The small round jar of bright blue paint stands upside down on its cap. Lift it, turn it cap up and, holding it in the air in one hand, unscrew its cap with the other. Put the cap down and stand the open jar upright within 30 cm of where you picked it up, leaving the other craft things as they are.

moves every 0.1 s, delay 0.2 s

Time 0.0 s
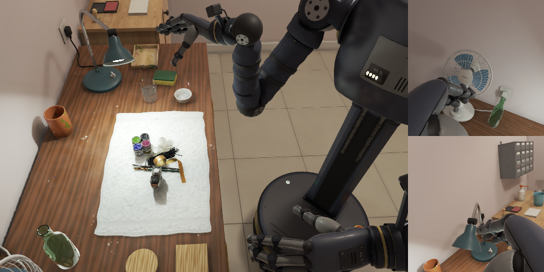C549 R478616429423562488463472589096t515488623i521606624m504606625r487607622l472604602e539670432 L534623305439552559577522560096t515512623i521394624m504394625r487393622l472396602e638656316

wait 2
Ri501500500r500489501l500498501
Ri502500500m501500500r500458494l502476507
Rm502500500r502437467l506446496
Rm502500500r503451448l507440468
Ri501500500l505463455
Rl501490466
hold
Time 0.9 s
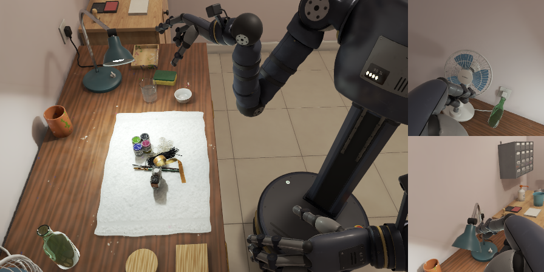C549 R478616429423562488463472589096t515488623i523606624m506606625r489542589l477548596e539670432 L534623305439552559577522560096t515512623i521394624m504394625r487393622l472396602e638656316

Rt500501500i500499500m500499500r500501495l500501494
R498502499501499500500t500509501i500488501m500491500
R495506498502497499500t500512501i500485501m500488500e508504499
R490513496505494498500t500515501i500487500m500488500e512507503
R484521492509491497500t500513500i500489500m500488500e514510515
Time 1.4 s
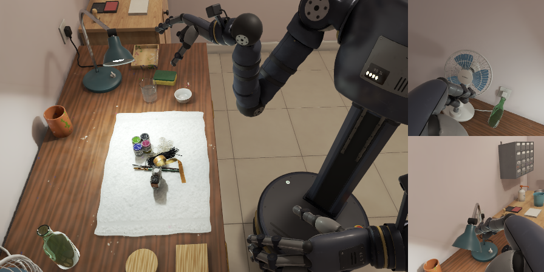C549 R477616429423562487463472588096t515491624i524601625m506603625r490540567l478539560e540670432 L534623305439552559577522560096t515512623i521394624m504394625r487393622l472396602e638656316

R477531489512488495500t500513500i500489500m500488500e518512518
R471539488513484493500t500507500i500495500m500488500e519511522
R470546488512482492500t500505500i500496500m500495500e515509527
R471549489511482492500t500501500i500499500m501500500e511506530
R472551490509483491500t500509499i500494499m500497499r500500499l500501499e507503528
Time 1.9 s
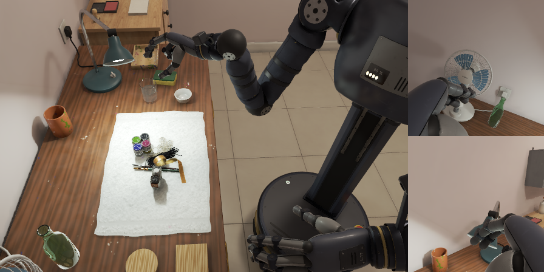C549 R467630424431571485443461573056t515511624i524581625m506583625r490540566l479539560e548675439 L534623305439552559577522560096t515512623i521394624m504394625r487393622l472396602e638656316

R474553492506484490500t500502500i500499500m500498500r499500500l500501500e504500524
R476554495503485489500t500507499i500496500m500495499r500500499l500500499e503499521
R478555497501487489500t500497500i500502500m500500501r500500501l500500501e500498519
R480556500500489489500i500502500m500501500
R481556502498490489500
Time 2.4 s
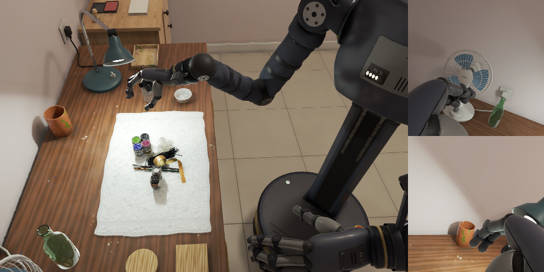C549 R453660419452585477418466545046t515517624i524578625m506579625r490540566l478539559e551677453 L534623305439552559577522560096t515512623i521394624m504394625r487393622l472396602e638656316

R484553504497492490500
R487550504497495491500r500500499l501500500
R491542503497497494500
R495532502498498497500
R498522502499499498500
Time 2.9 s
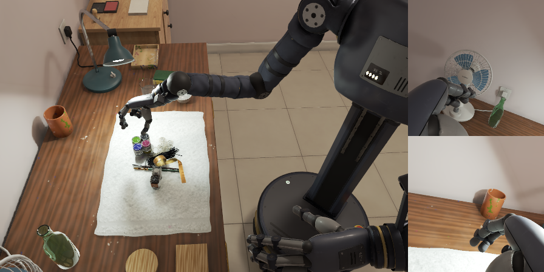C549 R444690419475591468406485531050t515514624i524579625m506580625r490540567l478539560e550675459 L534623305439553559577522560096t515512623i521394624m504394625r487393622l472396602e638656316

R499513501
R500506500500500500500
hold
hold
R500500500
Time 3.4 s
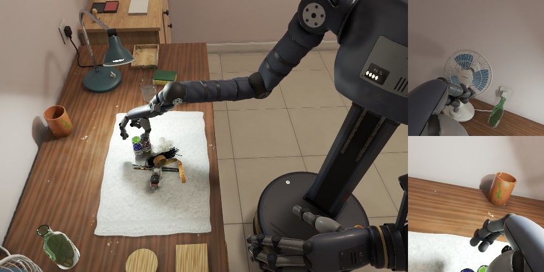C549 R443701420479592466405489529050t515514624i524579625m506580625r490540566l479539560e550676459 L534623305439552559577522560096t515512623i521394624m504394625r487393622l472396602e638656316

R500502500
R501506500
R501511500
R501515499
R501516499
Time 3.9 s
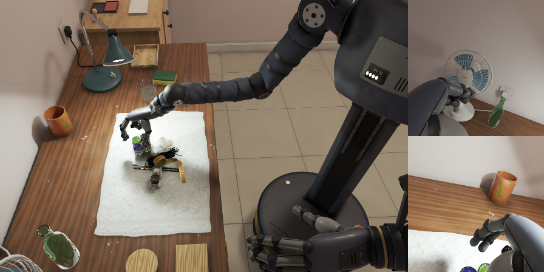C549 R443703420479592466405489529050t515514624i524579625m506580625r490540566l479539560e551676459 L534623305439552559577522560096t515512623i521394624m504394625r487393622l472396602e638656316

R501516500t500504500i500496500m500496500
R501515501i500498500m500498500l500500499
R501511501i500497500m500498500l500499500
R501507502t500504500i500498500m500499500
Rt500509499i500495499m500495499r500500498l500500498
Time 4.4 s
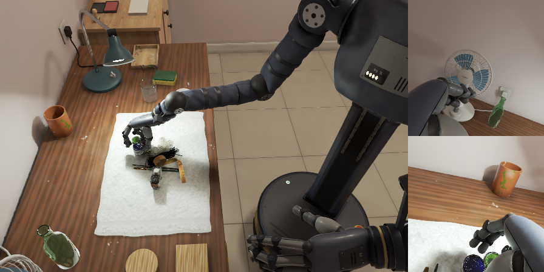C549 R443712420479592466405489529045t515517624i524577625m506577625r490540566l479539559e552677458 L534623305439552559577522560096t515512623i521394624m504394625r487393622l472396602e638656316

R500501501t500502500i500499500m500499500r500500501l500501500
Rt500501501i500497501m500497501r500500501
R500500500t500502501i500497501m500496501l500500501
Ri500495500
Rt500505500i500494500m500494500
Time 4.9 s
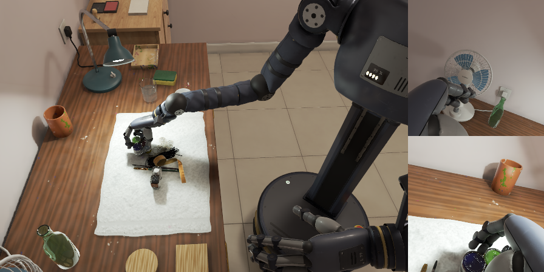C549 R444713420479592466405489529037t515522624i524573626m506574625r490540566l479540560e553677458 L534623305439552559577522560096t515512623i521394624m504394625r487393622l472396602e638656316

Rt499502500i500494500m500494500
Rt499500500i500494500m500494500
Rt500503499i500498499m500499499
Rt501510498i499497499m500498499r500500499l501500499
Rt501517496i499495498m500495498r500500497l501500497
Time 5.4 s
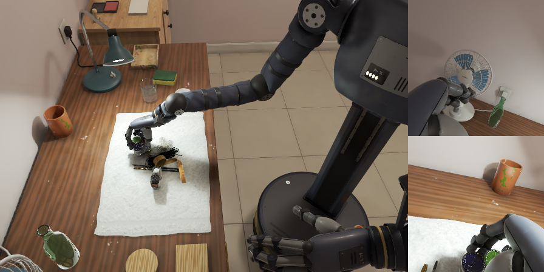C549 R444713420478592466405489529028t515523625i524566626m506567626r490540566l478539560e553677458 L534623305439552559577522560096t515512623i521394624m504394625r487393622l472396602e638656316

Rt501518495i499492498m499492497
Rr500500497l501500497
Rt501511498i499493499m500494498r500500497
Rm500494498r500500497l500500498
Ri499493498r500500497l500500498
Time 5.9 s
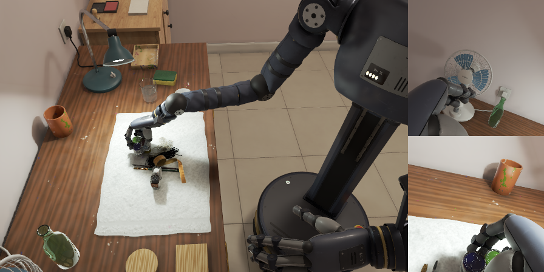C549 R444713420479592466405489529025t515527624i524567626m506568625r490540562l479539556e553677458 L534623305439552559577522560096t515512623i521394624m504394625r487393622l472396602e638656316

Rt501512497i499494498r500500497l500500498
Lt500496501i500504501m500504500r500504500l500503502
R500497500r500501498l500501498 L501500502499499501500t500489501i500512501m500512500r500512500l500509505
R500493500 L501501503497498502500t500489501i500514501m500512500r500512500
R500486499e497498504 L502504506493496503500t500488500i500511500m500512500r500512500l501509504
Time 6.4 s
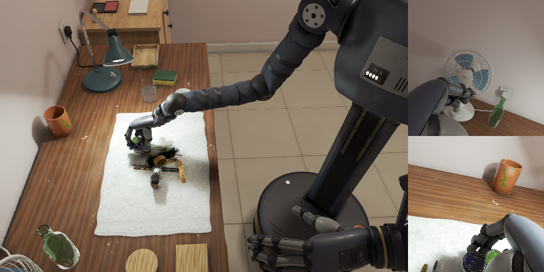C549 R444713420479592466405489529026t515526624i524566625m506567625r490540559l479539553e553677458 L534623305439552559577522560096t515509624i521398625m504396625r487396622l472398603e638656316

R500480497500499500500r499501499l500501499 L502506508490493505500t500489500i500509500m500511500r500511500l501510503
R501476495500496500500t502513497 L503507512487490507500i500503500m500502500r500506500l500506502
R502473491500493500500t502514496i499493498m500493497r500501499l500501499 L504509515484489509500t500497500i500501500m500502500l500504501
R504473488500488500500t502516496i499492498r500501499 L504510517481488510500t500493500i500503500m500502500r500502500e520522522
R506475485500483500500t501512497i499494498m500495498 L504511518479487511500t501481498i500510499m500507499e520522526
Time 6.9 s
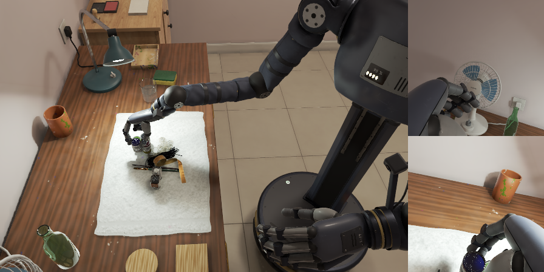C549 R444703418480592465404489526026t515526624i524566625m506567625r490541557l478541551e551676460 L535626309427555540566540564065t515492624i521413626m504412625r488413622l472412609e642662321

R508477482500479500500r500501499 L504512518478488511500t500497500i500501500m500501500e517523534
R509479479500476500500t501514496i499493498m500494498 L503512519478489511500t500506500i500498500m500501500e513523541
R509480478500475500500t502516496i499492498m500493498 L503513518477491511500
R509481477499474499500 L503514517475492510500
R509480477499474499500 L503514516475494509500
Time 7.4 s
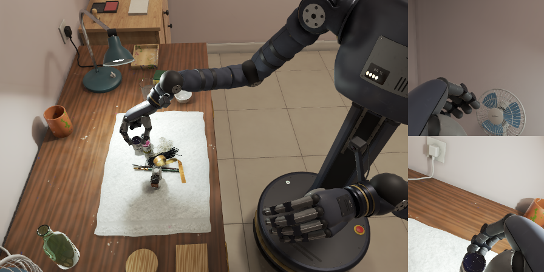C549 R448691408493592461401488489026t515526624i524566625m507567625r490543556l478542551e544670469 L536632317411546501540576552057t515487624i521416625m504415625r488415622l473413609e652675338

R509479477499474500500m499492497 L502514515474496509500
R509480476499473500500 L502514515474497508500
R509480475500473500500 L502514515474497508500
R509480476500474500500 L502513514474499508500
R510481476499474499500 L503513513474501507500
